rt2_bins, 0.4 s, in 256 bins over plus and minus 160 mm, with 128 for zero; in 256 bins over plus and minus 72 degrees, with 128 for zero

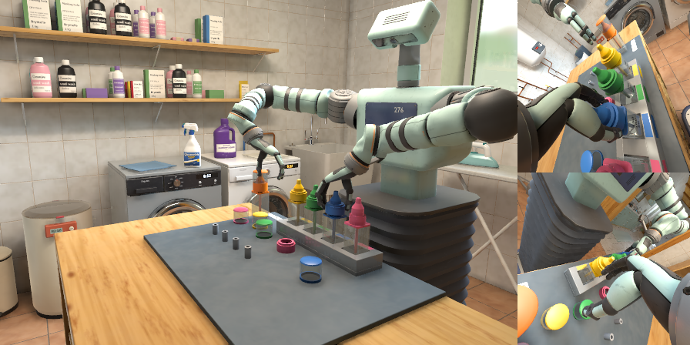R 365 -208 1051, 0 1 -100, -43 90 1, 64, tips 13 1 104, 18 78 106, 3 78 105. L 318 42 1007, -1 2 -100, -53 85 2, 45, tips 14 -10 105, 18 -67 106, 3 -67 105. Base. Camera 979 761 1284, -50 -84 -19, -86 51 0

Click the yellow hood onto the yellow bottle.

0 136 111 85 127 128 152 52 128 128 128 128 128 128 128 128 128 129 129 127 128 128 58 163 129 121 126 127 134 126 128 133 127 128 128 128
